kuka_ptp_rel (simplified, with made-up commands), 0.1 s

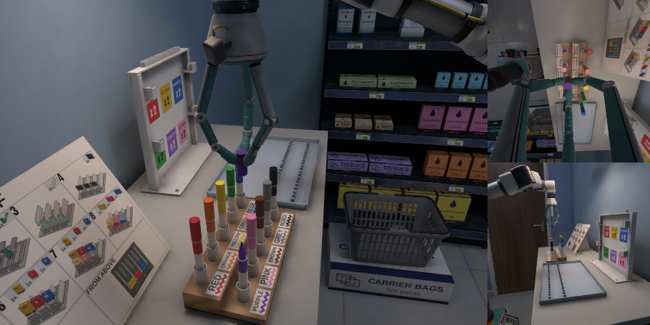R joints 119 5 -87 84 111 -97 113, 573 122 251, 0 0 -100, 84 -54 0, 10, tips 0 -13 198, 9 5 198, -9 5 198. Torso joints 257. Base. Camera 450 578 487, 22 -86 -46, -97 -24 -3

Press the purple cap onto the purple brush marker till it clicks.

PTP_REL {A1 -1.14, A2 -1.30, A3 -0.66, A4 -0.16, A5 -0.97, A6 1.17, A7 0.76}
GRIP(12.0)
